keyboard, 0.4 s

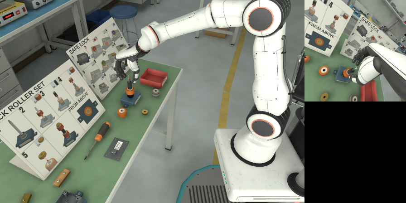R -116 684 891, 0 100 1, -82 0 57, 46, tips 21 33 176, 33 100 178, 9 100 178, -14 58 93, -30 54 83. Camera 1654, 0 69 73, 100 0 0

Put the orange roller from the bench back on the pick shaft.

> a19 f16 s60 q12 z12 thumb 1 -2 0 index 0 1 0 middle -1 1 0
